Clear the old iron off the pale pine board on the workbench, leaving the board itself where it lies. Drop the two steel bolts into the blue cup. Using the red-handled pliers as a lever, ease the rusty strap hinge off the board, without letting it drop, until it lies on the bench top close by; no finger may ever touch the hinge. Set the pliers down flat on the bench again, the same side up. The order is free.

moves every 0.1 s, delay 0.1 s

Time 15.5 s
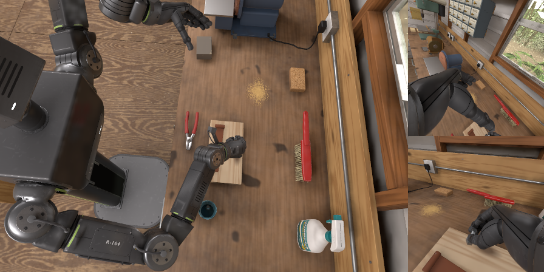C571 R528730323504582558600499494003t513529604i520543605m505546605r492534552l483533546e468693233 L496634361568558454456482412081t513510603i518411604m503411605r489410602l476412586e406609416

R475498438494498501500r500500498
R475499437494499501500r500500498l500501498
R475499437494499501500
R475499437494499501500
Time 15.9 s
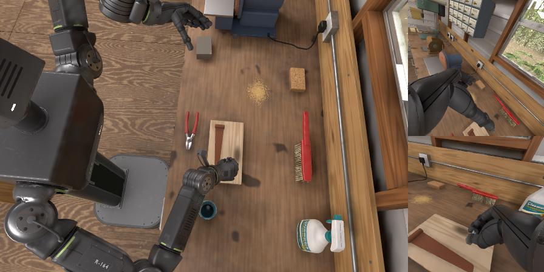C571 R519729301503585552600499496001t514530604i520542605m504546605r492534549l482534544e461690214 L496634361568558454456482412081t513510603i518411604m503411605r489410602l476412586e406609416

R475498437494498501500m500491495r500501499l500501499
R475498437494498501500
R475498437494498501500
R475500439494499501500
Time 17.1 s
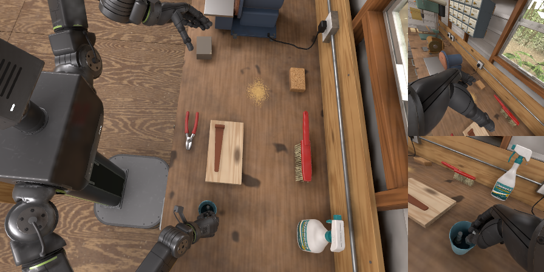C571 R503739258501592540600500499002t513529604i520542605m506546606r492536547l482535543e433679184 L496634361568558455456483412081t513510603i518411604m503411605r489410602l476412586e406609416

hold
hold
Ri500499500
hold
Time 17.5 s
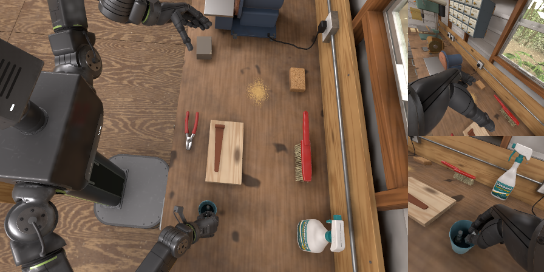C571 R503739258501592540600500499003t512529604i519542605m506546606r492536547l482535543e433679184 L496634361568558455456483412081t513510603i518411604m503411605r489410602l476412586e406609416

hold
R499499501
R499499502
hold
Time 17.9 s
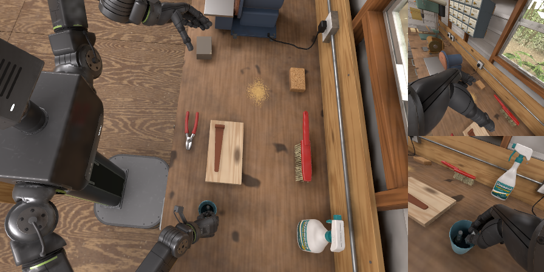C571 R503739258501592540600500499003t512529604i520542605m506546606r492536547l482535543e433679184 L496634361568558455456483412081t513510603i518411604m503411605r489410602l476412586e406609416

hold
hold
R499499502t499507498i500499500m499494497
R499498504t500502499i500499500m499498499
R499498504t500499500i500501500m500501500
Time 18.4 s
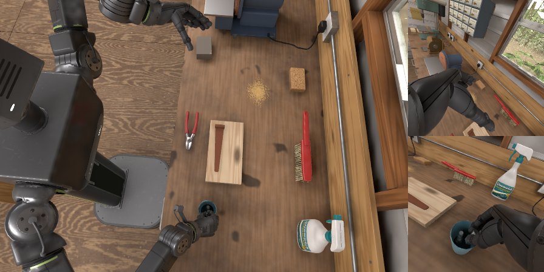C571 R503739259500592540600500499003t512529604i520543605m506546606r492536547l482535543e434680184 L496634361568558455456483412081t513510603i518411604m503411605r489410602l476412586e406609416

Rt500499500m500501500
R499498501t500498500i500503500m501502500
R499497500t500498500i500503500m500502500
R499497500t500494500i500508500m500507499r500499501l500500501
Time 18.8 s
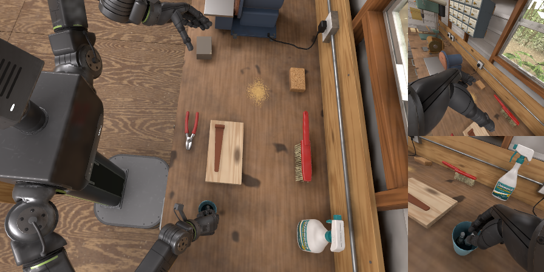C571 R503739260500592540600500499007t512527604i520544605m506548606r492536547l482535543e434680185 L496634361568558455456483412081t513510603i518411604m503411605r489410602l476412586e406609416

R499495500t500490500i500512500m500512499l501498502
R499488500t500485500i500517500m499516499r500498505l500499504
R500479500t500486500i500517500m499515500r500499504l500499503
R505474499504498500500t500492500i500513500m499509500
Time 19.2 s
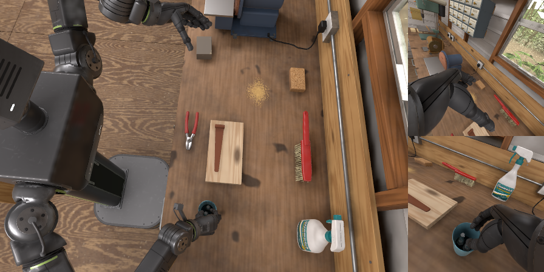C571 R503737260501592540600500499027t512518604i520555605m506559605r492535549l482533544e434679184 L496634361568558455456483412081t513510603i518411604m503411605r489410602l476412586e406609416

R510473499509496500500r500500502l500500503
R516479497514494501500
R518484497517494501500r500500502
R518488497516495500500l500500501
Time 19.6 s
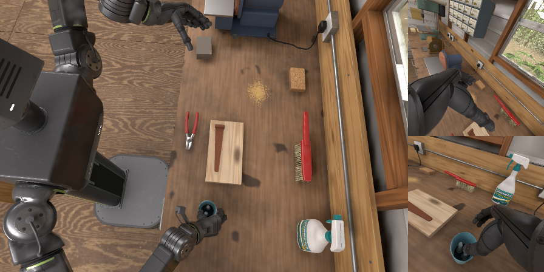C571 R507728260497587549600501504046t512510604i520568605m505568605r492534553l482533548e434674183 L496634361568558455456483412081t513510603i518411604m503411605r489410602l476412586e406609416

R515490497513496499500r500500502
R510494498508498499500l501500501
Rr500500502
hold
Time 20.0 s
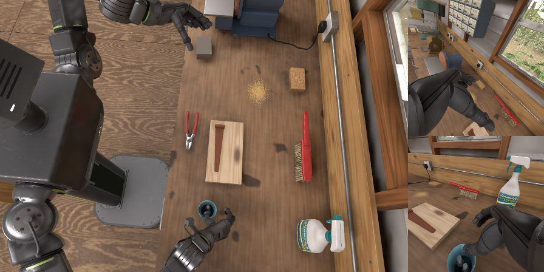C571 R511725259495580560600500508046t512510604i520568605m505568605r492534554l482533549e435673183 L496634361568558455456483412081t513510603i518411604m503411605r489410602l476412586e406609416

hold
hold
L499501499499500500500
L499507496493500503500
L499517490483500507500e505503503
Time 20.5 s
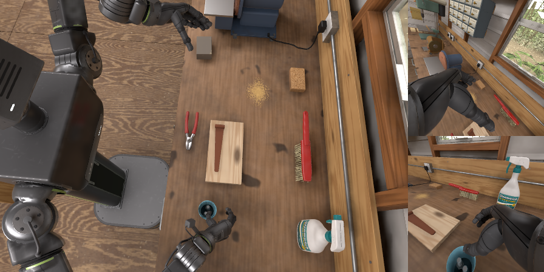C571 R512725259496579561600500508046t512510604i520568605m505568605r492534556l482533550e435673183 L496635360568557453456480412081t513510603i518411604m503411605r489410602l476412586e406609416

L497529483470498514500e508506505
L495538474455495521500e510509507
L492543466441490528500e514514510
L490542460428482536500e517518512
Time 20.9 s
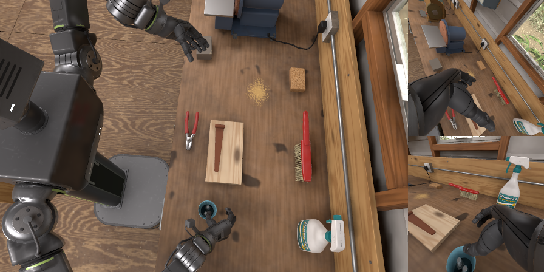C571 R512725259495579561600500508046t512510604i520568605m505568605r492534556l482533550e435673183 L495644353561547436465443425081t513510603i518411604m503410605r489410602l476412586e408611417

L491536459418472545500e519522514
L496527463411462554500e520526515
L505521473408452562500e521530516
L517520488407443570500e520534516
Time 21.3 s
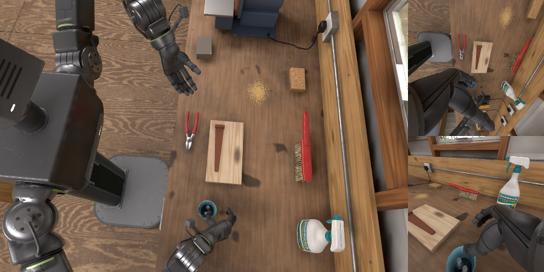C571 R512725259496579561600500508046t512510604i520568605m505568605r492534556l482533550e435673183 L493655339570512430524403508081t513510603i518411604m503410605r490410602l476412586e414617421

L527528505410436577500e519536515
L532543522415431581500
L529561535422429582500
L519577543431428580500
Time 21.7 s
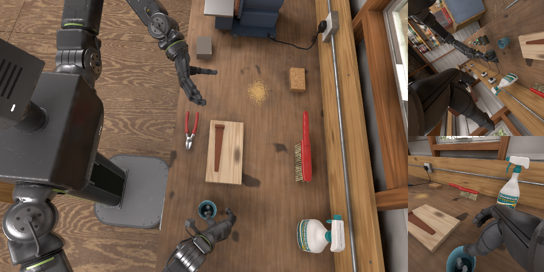C571 R512725259496579561600500508046t512510604i520568605m505568605r492534556l482533550e435673183 L503666342589538475526501597081t513510603i518411604m503410605r490410602l476412586e420628426

L504589544441429576500
L488592541452433570500
L474588535464440562500
L466575528474449552500e502522504
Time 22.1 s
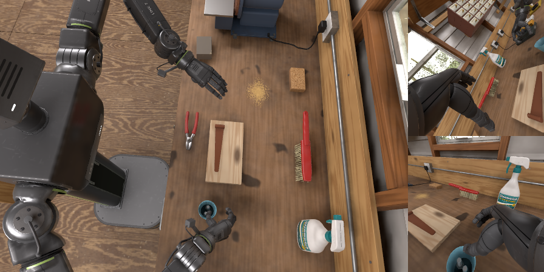C571 R512725259496579561600500508046t512510604i520568605m505568605r492534556l482533550e435673183 L502701358535593485421538548081t513510603i518411604m503410605r490410602l476412586e424641430

L465559520483460541500e501519503
L471540513489472529500
L481522507495485517500
L490509503498493508500
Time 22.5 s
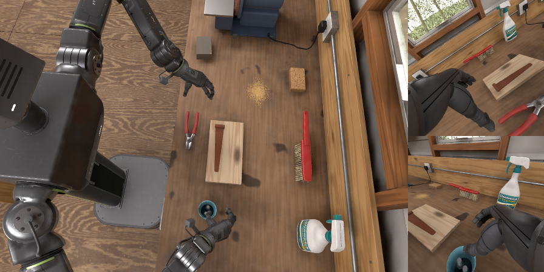C571 R512725259495579561600500508046t512510604i520568605m505568605r492534556l482533550e435673183 L492718363504597476401507510081t513510603i518411604m503410605r490410602l476412586e424646430

L496503501500498503500
L498500500
hold
hold
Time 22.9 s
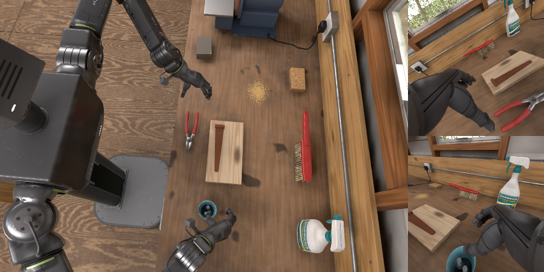C571 R512725259495579561600500508046t512510604i520568605m505568605r492534556l482533550e435673183 L491719364502597476400504508081t513510603i518411604m503410605r490410602l476412586e424646430

hold
hold
L498499500
L497499500
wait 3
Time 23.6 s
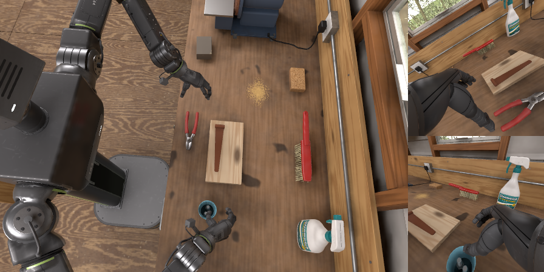C571 R512725259495579561600500508046t512510604i520568605m505568605r492534556l482533550e435673183 L491718364502597476400504508081t513510603i518411604m503410605r490410602l476412586e424645430

L497507495t500498501i500502501m500503500r500503500l500502501
L494517489t500496501i500505501m500505500r500505500l500503502
L491528482t500496501m500505500r500505500
L489537477t500495500i500505500m500505500r500505500
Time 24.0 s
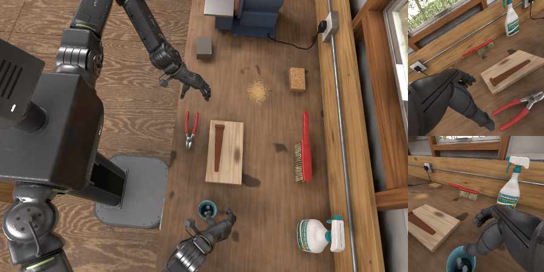C571 R512725259495579561600500508046t512510604i520568605m505568605r492534556l482533550e435673183 L490722361502597476400504508081t513508604i518415605m503414605r490414602l476414587e424655431

L487541474t500496501i500501500m500501500r500504500l500504502
L487542473t500486502i500507501m500503500
L488537476t500496500i500502500m500501500
L490529480t500487501i500507501m500504500
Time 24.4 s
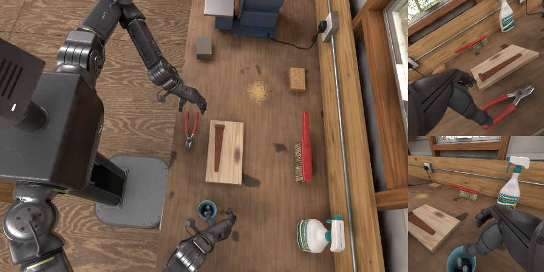C571 R512725259495579561600500508046t512510604i520568605m505568605r492534556l482533550e435673183 L487734354502597476400504508072t513502605i518418606m503417605r490418602l476417589e422676429

L493517487t500505499i500498500m500501500
L496508494m500501500
Li500497499
L499500500
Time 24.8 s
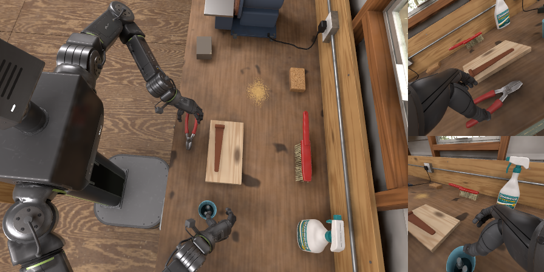C571 R512725259496579561600500508046t512510604i520568605m505568605r492534556l482533550e435673183 L484742349502597476400504508068t513500605i518420606m503419605r490418602l476418589e420689425

hold
hold
L502507498
L504514496500499500500
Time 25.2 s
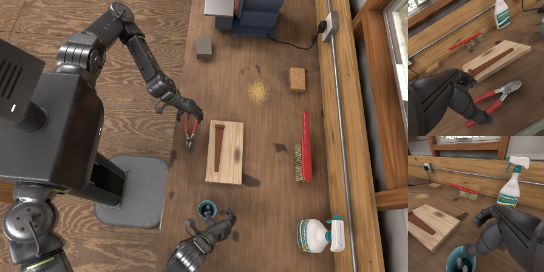C571 R512725259496579561600500508046t512510604i520568605m505568605r492534556l482533550e435673183 L484742349502597476400504508070t513502605i518419605m503419605r490418602l476418589e420689425

L504520495
L503522496500499500500
L501521498
L500518499
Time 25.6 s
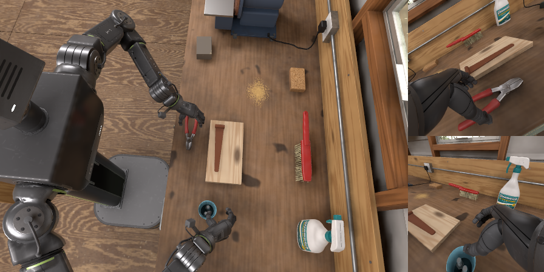C571 R512725259495579561600500508046t512510604i520568605m505568605r492534556l482533550e435673183 L486750347502597476400504507070t513502605i518419605m503419605r490418602l476418589e419696421

L499515500
L499511501
L499506500
L499503500
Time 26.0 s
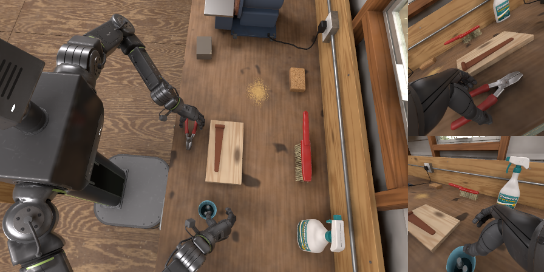C571 R512725259495579561600500508046t512510604i520568605m505568605r492534556l482533550e435673183 L486754347502597476400504507070t513502605i518419605m503419605r490418602l476418589e418698420

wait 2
Lt500499499i500503500m500503500r500503500
Lt500493499i500509500m500509500r500508500l500505502
Lt500489500i500513500m500512500r500512500l501508503
Lt500486500i500512500m500512500r500512500l501508502
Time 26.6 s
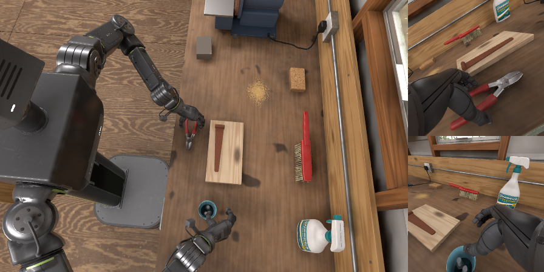C571 R512725259495579561600500508046t512510604i520568605m505568605r492534556l482533550e435673183 L486754347502597476400504507059t513498604i518427605m504425605r490424602l477422591e418698420

Lt500487500i500512500m500512500r500512500l500510501
Lt500488500i500505500m500512500r500512500l500512500
Lt500495500i500502500m500501500r500501500l500507500
Lt500482498i500507499m500502499r500501500
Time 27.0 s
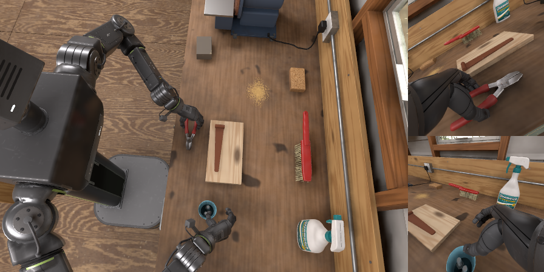C571 R512725259495579561600500508046t512510604i520568605m505568605r492534556l482533550e435673183 L486754347503597476400504507047t514494605i518435605m504433605r490432602l477434592e418698420

Lt501469494i500513498m500505499r500503500
Lt501466492i499515497m500507499l500501500
Lt501466491i499518496m500510498r500504500
hold
hold
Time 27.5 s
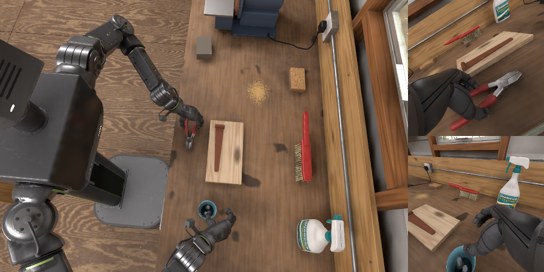C571 R512725259496579561600500508046t512510604i520568605m505568605r492534556l482533550e435673183 L486754347502597476400504507045t514491604i517435605m503432605r490431602l477433592e418698420

Le491509494
Le480519487
Le471528480
Le467533474
Le466535468
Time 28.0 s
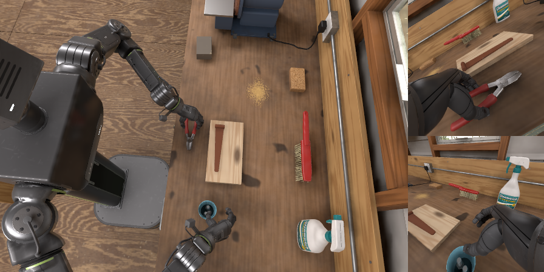C571 R512725259496579561600500508046t512510604i520568605m505568605r492534556l482533550e435673183 L486754347502597476400504507045t514491604i517435605m503432605r490431602l477433592e410705415

L499499501e472529471
L499494501
L499483501
L500468501
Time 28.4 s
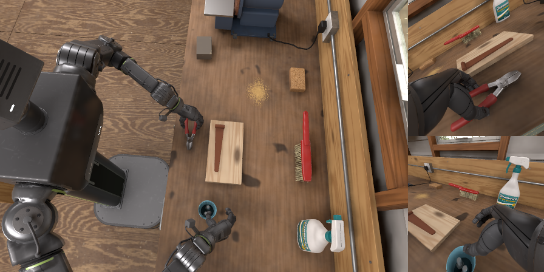C571 R512725259495579561600500508046t512510604i520568605m505568605r492534556l482533550e435673183 L486754347502597476400504507045t514490604i517435605m503432605r490431602l477433592e404712408

L501460502502500499500t499467492r500505499l500502500e515488513
L504460506506499497500e519489512
L508466509511499494500
L511474511516498492500
